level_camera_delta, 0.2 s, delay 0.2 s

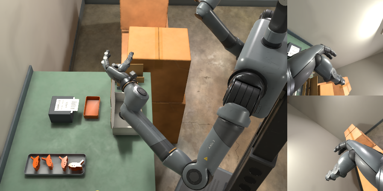R 151 787 1361, -99 2 16, 16 15 98, 81, tips 17 -2 124, 28 95 125, 6 96 125, -13 40 67. L -73 865 937, 16 -12 98, 97 -17 -18, 81, tips 17 2 124, 28 -95 125, 6 -96 125, -13 -40 67. Base. Camera 1332, 2 77 64, 100 -3 0

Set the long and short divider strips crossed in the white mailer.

R466597509507497479467t500518500i498481500m500481500r500500500 L497521514511499467467t500482500i498519500m500519500r500500500 B500500500
